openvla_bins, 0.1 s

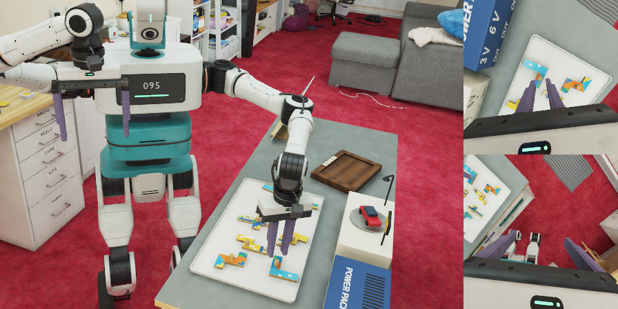R -319 -51 1006, -7 87 50, -96 8 -28, 128. L 119 250 1119, -8 86 50, -96 7 -27, 28. Base. Camera 825, 7 -86 -50

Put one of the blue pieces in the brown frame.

128 128 128 128 128 128 255 128 129 127 128 128 128 55 128 128 128
